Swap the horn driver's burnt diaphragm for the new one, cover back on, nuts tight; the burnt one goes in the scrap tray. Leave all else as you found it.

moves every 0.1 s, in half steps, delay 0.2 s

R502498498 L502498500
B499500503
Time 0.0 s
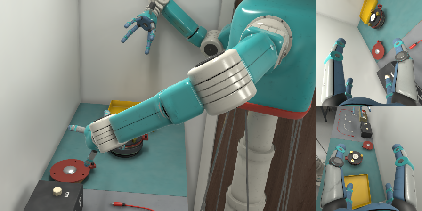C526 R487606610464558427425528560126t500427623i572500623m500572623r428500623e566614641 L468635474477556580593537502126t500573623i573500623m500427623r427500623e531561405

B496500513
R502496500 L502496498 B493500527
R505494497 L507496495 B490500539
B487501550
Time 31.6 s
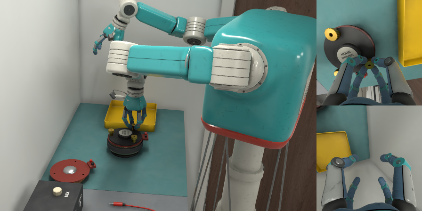C526 R455626620458591508445468577070t500458624i541500623m500542623r458500623e545599629 L488677572500600500443500582017t500516623i515500623m500486623r485500623e483590508

L502496498498398500500e502492502
L500496498500396500500i487500493
L500496498500396500500
L500496498498398500500
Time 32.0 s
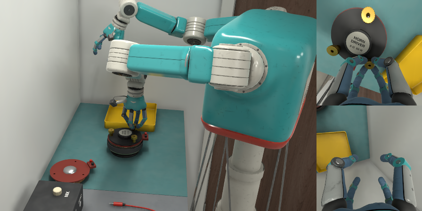C526 R455626620458591508445468577070t500458624i541500623m500542623r458500623e545599629 L488677572500600500402500519016t500516623i515500623m500486623r485500623e483589508

L500496498498398500500
L502496498500398500500
L502496498500398500500
L500496498500420500500t500495498i493500497m500508497r508500497
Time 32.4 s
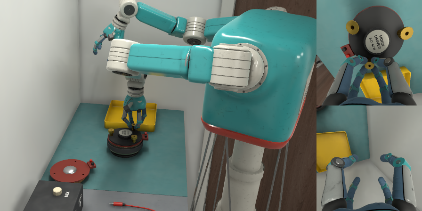C526 R455626620458591508445468577070t500458624i541500623m500542623r458500623e545599629 L488677572500600500417500444016t500515623i515500622m500486623r485500623e483589509

L500496498500464500500t500499500i499500500m500501500r501500500
L502496498500516500500t500502500i501500500m500499500r498500500
L502494498500564500500t500503500i503500500m500497500r497500500
L502494498500594500500t500504499i504500499m500497499r496500499
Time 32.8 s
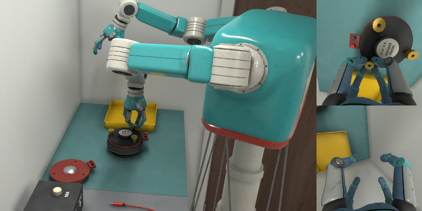C526 R455626620458591508445468577070t500458624i541500623m500542623r458500623e545599629 L488677572500600500448500415018t500516623i516500623m500484624r484500623e483589509

L502494498500602500500t500504500i504500500m500496500
L502494498502602500500i503500500m500496500r497500500
L500496498502602500500m500497500
L500498498500602500500i502500500
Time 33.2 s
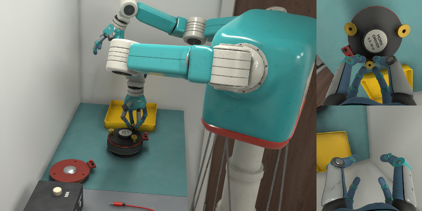C526 R455626620458591508445468577070t500458624i541500623m500542623r458500623e545599629 L488677572500600500405500467026t500520623i519500623m500481623r480500623e483589509

L502498500500602500500
L504498501502602500500r499500500
L502498500502602500500
L502500498502602502500
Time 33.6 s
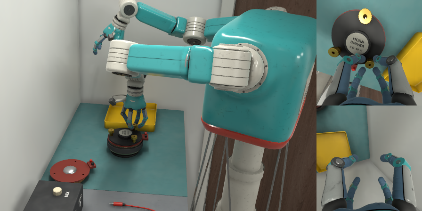C526 R455626620458591508445468577070t500458624i541500623m500542623r458500623e545599629 L488677572500600500410501543029t500521623i521500623m500479623r479500623e483589508

L502500498502602502500
L502500498500578500500t500495500i496500500m500505500r505500500
L500498500500538500500
Lt500495500m500505500
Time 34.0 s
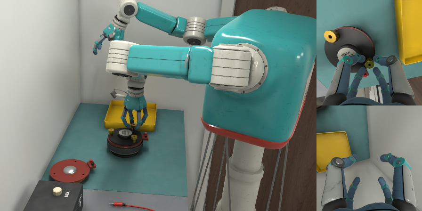C526 R455626620458591508445468577070t500458624i541500623m500542623r458500623e545599629 L488677572500600500463500593029t500521623i521500623m500479623r478500623e483590508

Lt500495500i496500500m500506500r505500500
Lt500500499i496500501m500505500r505500500
L502498498m500501500r505500500
Lt500498499i499500500m500503499r501500499
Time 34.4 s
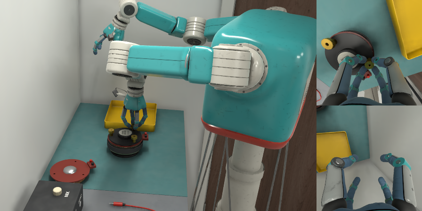C526 R455626620458591508445468577070t500458624i541500623m500542623r458500623e545599629 L488677572500600500473500596019t500516624i517500623m500484624r483500623e483590508

L502498498500476500500t500493498i494500497m500508496r506500497
L502498498500434500500t500489496i489500493m500513493r512500493
L502498498500408500500t500487494i485500491m500517491r516500491
L502498498498398500500t500490495i488500493m500514493r513500493e503494505
